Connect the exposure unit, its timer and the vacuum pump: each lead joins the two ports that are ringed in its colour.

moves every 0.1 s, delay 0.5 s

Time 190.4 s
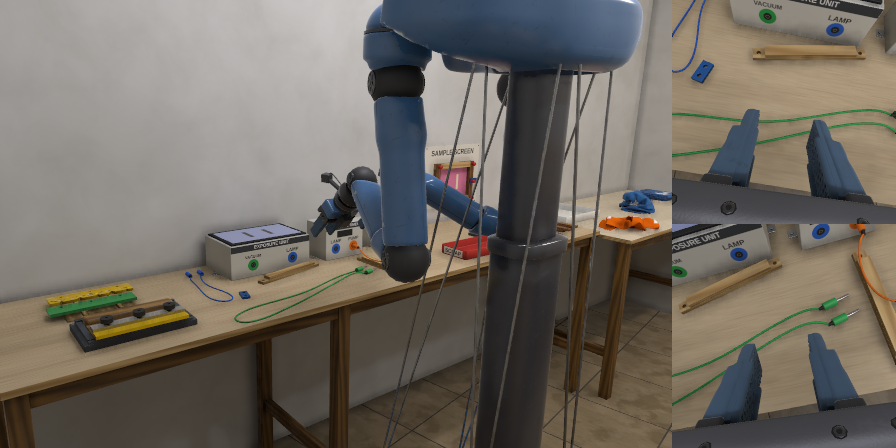C513 R523596642458571557583504556042e621586600 L489595618455571554579503561042e535583515

R504500502498504502500 L508500517517471470500
R505500502498505503500 L510499519517468466500
R507500502497506503500 L510499519516467465500
R508500503496507504500 L509499519515465465500
R510500503495508504500 L510499519514465465500
R511500503495510504500 L510499519512465464500
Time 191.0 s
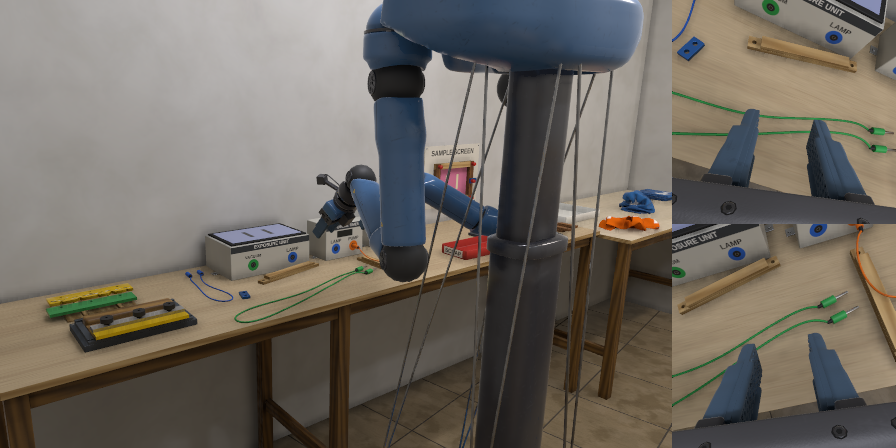C513 R524596642459571557584506554042e622586600 L491596623461574555558473577042e533584521

R512500504495511505500 L510499518511464464500
R512501504495511506500 L510499518509464464500
R512502504495510506500 L510499519508464464500
R512503504495510505500 L509498519507464465500
R512504504495511505500 L509498518505464464500
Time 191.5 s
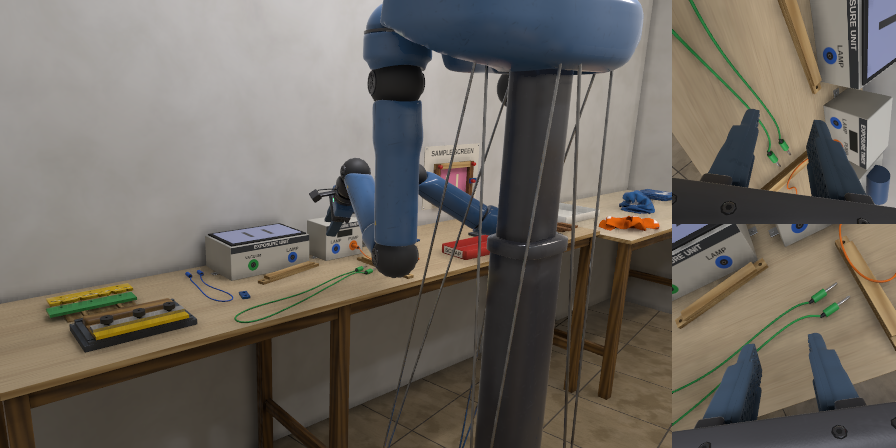C513 R529596644461573557590516541042e624585599 L497595633475579557472438573042e530586533

R512506504495511505500 L509498518503463464500
R512509504496511505500 L509499519502463464500
R511512503496511505500 L510499519501464464500
R511513503496510505500 L510499519499464464500
R510514503496509505500 L510501519498464464500
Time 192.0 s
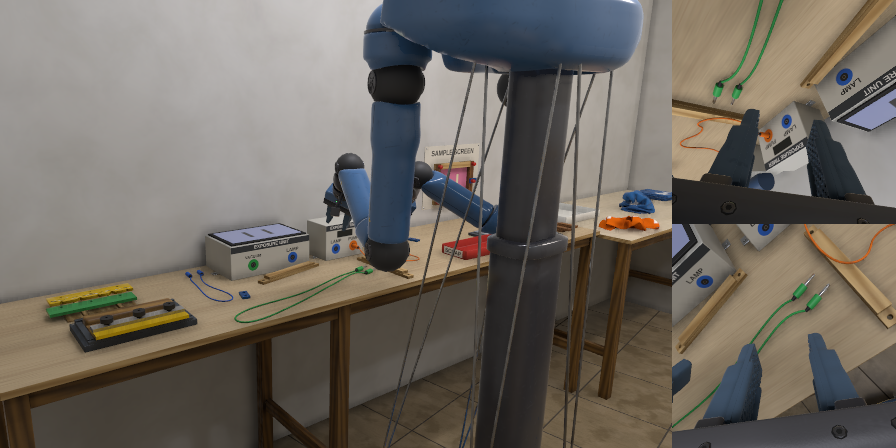C513 R535597646465574557594529520042e628585598 L502595644491581558405476518042e527586544

R509514503497508504500 L510504519496464463500
R508513502498507503500 L510508519495464463500
R507512502498507503500 L510512520493465464500
R506510502498506503500 L511518521491466463500
R506509502498505502500 L512523522491466463500
